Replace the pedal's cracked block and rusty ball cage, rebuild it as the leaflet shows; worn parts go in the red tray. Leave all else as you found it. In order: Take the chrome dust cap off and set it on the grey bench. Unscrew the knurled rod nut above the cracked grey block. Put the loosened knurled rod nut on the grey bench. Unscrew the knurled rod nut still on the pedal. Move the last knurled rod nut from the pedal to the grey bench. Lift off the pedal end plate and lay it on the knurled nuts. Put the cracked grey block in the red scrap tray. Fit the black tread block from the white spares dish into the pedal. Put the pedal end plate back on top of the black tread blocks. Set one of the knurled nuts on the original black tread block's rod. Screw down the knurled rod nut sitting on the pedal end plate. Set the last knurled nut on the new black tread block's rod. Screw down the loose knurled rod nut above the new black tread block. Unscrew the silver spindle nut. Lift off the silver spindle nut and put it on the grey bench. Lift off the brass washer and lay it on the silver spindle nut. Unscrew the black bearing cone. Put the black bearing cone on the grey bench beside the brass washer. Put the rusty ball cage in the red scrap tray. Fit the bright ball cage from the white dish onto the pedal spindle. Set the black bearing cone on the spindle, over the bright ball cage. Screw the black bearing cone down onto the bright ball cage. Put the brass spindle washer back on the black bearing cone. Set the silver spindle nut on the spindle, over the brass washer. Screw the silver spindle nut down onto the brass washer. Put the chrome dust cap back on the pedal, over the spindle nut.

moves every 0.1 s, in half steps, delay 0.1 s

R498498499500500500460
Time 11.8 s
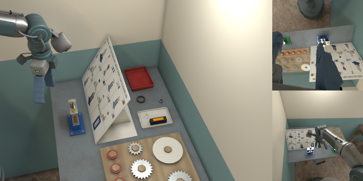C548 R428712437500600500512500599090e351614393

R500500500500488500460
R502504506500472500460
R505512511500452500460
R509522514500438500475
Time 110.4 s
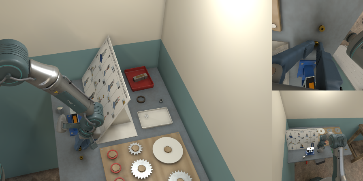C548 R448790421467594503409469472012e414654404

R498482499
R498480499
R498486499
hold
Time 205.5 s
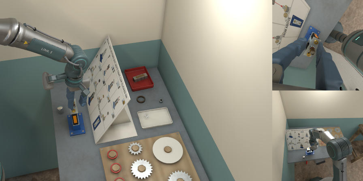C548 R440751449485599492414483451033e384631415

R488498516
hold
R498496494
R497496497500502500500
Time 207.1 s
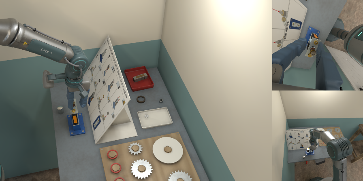C548 R443751445484598494410483460033e386631413

R477494553499490498500
R504496520500490500500
R530498468500490500500
R545498436502490499500
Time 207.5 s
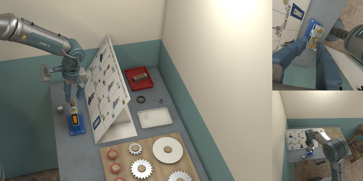C548 R438751454484598492413482454033e385632417

R534498441501490498500
R505500475501490498500
R468498525499490498500
R454494554499490498500
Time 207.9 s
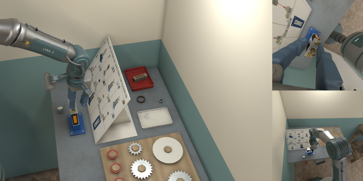C548 R443752446484598491417482447033e386632414

R467494544
R488498516
hold
R498498494
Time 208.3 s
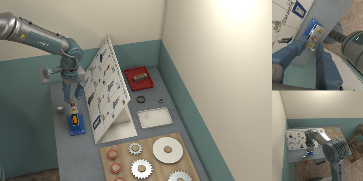C548 R438751454486598490419483444033e384631417

R497496497500498500500
R499498490494482508500
R505498482488464514490
R512500478484454517500
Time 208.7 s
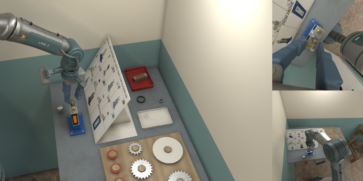C548 R438751453484598488422480441033e384632417

R512498479484456515485
R507498488488472510500
R503496497
hold
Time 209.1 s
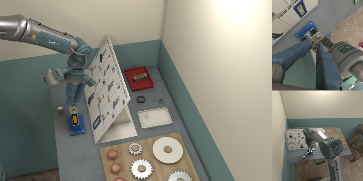C548 R440751449479594473443466425018e389637422

R500498500500500500491
hold
R498498499
hold
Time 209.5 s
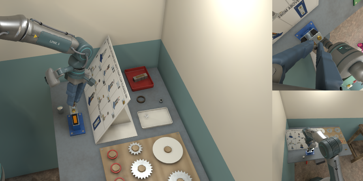C548 R441751450479594473444465425013e390638422

R498496499501500498496
hold
R497498497500500500500
R497498497
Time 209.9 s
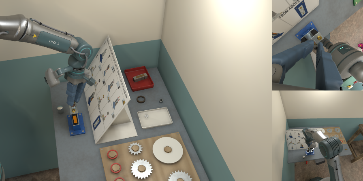C548 R441751450480594473444466424013e389637422

hold
R498496499500498500500
R499496496500486500500
R499496496500474500500
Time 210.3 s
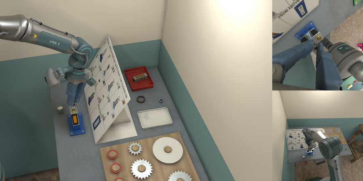C548 R441751450479594473444466424013e390638422

R499498496500466500500
R499496496499468498500
R499496496500476500500
R499494496500484500500
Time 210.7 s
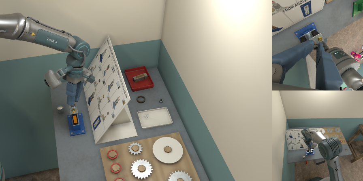C548 R441751449486594469461466414013e388637423

R497494497
R498492499
R498490499
R498486499
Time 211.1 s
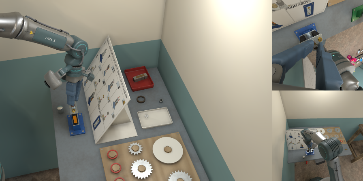C548 R441750449488594468467466412013e387636423

R498488499
R499488496502502499500
R503482482500510500500
R506478465500520500500
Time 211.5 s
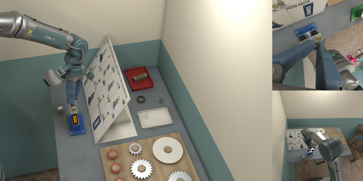C548 R441748449488594469466466412013e386635421

R509494447500530500500
R510516438500538500500
R513534433500542500500
R513544433500542500500
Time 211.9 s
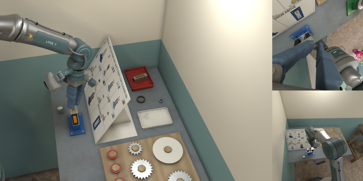C548 R443748440482594471450466420013e388634417

R511550434500540500500
R512554436499540498500
R512560436499540498500
R513564433500540500500
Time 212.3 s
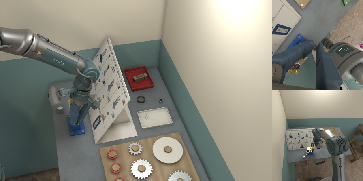C548 R447760425473594479427466441013e398639410

R514570435500540500500
R514574437499538498500
R510574445499534498500
R507570454499528498500
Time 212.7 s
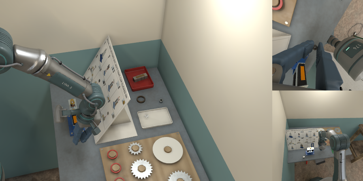C548 R450775413468594487414465463013e409647403

R505560469499520498500
R503550482499510498500
R500536494500504500500
R497524497
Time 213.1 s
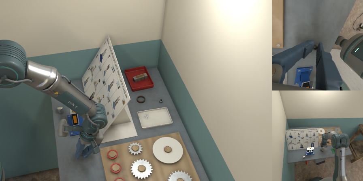C548 R452788407467594491410466474013e415654400

R498512499
R498506499501500498510
R498502499501500498504
R498500499500500500500
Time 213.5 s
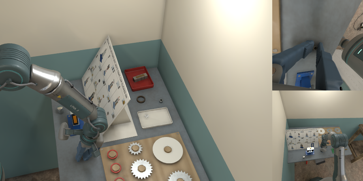C548 R452791407467594491409466475016e416655400

hold
R504502499
R497488497
R495478497
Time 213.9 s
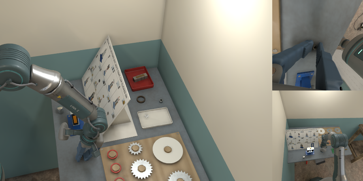C548 R452791407467594491410466475016e416655400

R495480497
R496488499
hold
hold
